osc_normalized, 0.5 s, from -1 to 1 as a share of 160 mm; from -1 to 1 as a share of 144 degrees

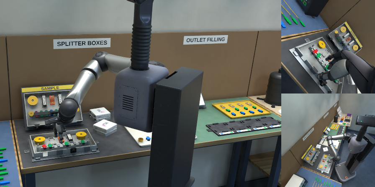R 412 -10 95, 0 0 -100, 80 -59 0, 32, tips 12 11 106, 18 70 108, 4 42 92, -8 34 55. Base. Camera -486 1126 857, 40 -85 -36, -89 -44 6

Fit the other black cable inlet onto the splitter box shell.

[0.000, 0.000, 0.000, 0.000, 0.000, 0.000, -0.50, 0.002, -0.053, -0.009, -0.016, 0.039, -0.014, 0.000, 0.011, -0.092, 0.000, 0.000, 0.000, 0.000, 0.000, 0.000]
